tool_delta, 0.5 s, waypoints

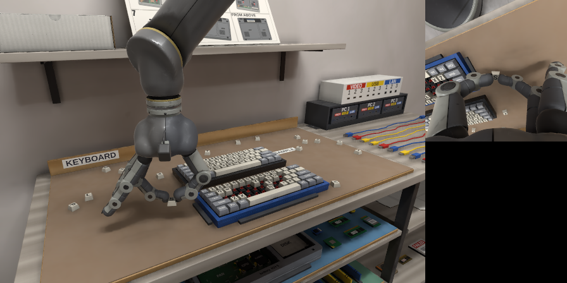R -88 290 464, -1 100 1, -100 -1 -8, 8, tips 0 -17 158, 30 112 167, 0 14 161, -30 110 168. Base. Camera 352, -1 35 94, 100 2 0

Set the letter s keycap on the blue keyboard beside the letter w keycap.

R463382499501501457492t500503499i500504497m500497497r500500499 B500500500
